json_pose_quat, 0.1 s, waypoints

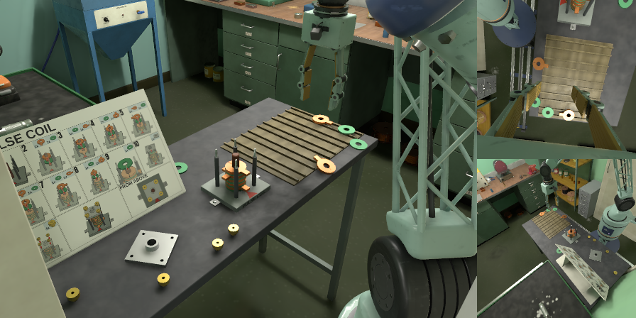R 431 -545 186, 0 1 -100, 98 -20 0, 86. Base. Camera 57 509 693, 44 -71 -55, -85 -53 0
{"arm": {"position": [0.431, -0.545, 0.186], "rotation": [0.004, -0.775, -0.631, -0.006], "gripper": 0.086}, "base": [0.000, 0.000, 0.000]}

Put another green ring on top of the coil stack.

{"arm": {"position": [0.423, -0.572, 0.177], "rotation": [0.004, -0.776, -0.631, 0.002]}}
